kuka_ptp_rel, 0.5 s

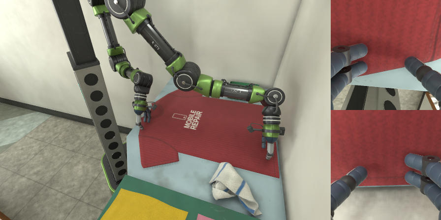R joints 49 34 54 -41 -80 -84, 430 -732 33, 9 -11 -99, 73 68 -1, 44, tips 0 -31 146, 12 30 147, -12 30 147. L joints -87 9 91 31 -74 125, 57 -272 32, 2 -3 -100, -76 -65 0, 43, tips 0 31 145, 12 -30 146, -12 -30 146. Torso joints 659. Base. Camera -177 -997 676, 36 71 -60, 87 -49 -6

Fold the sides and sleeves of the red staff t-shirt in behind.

R: PTP_REL {A1 0.02, A2 1.55, A3 -5.16, A4 -0.47, A5 2.72, A6 2.38}
R: GRIP(44.4)
L: PTP_REL {A1 -0.14, A2 -0.21, A3 -2.17, A4 0.35, A5 2.08, A6 -1.15}
L: GRIP(43.8)
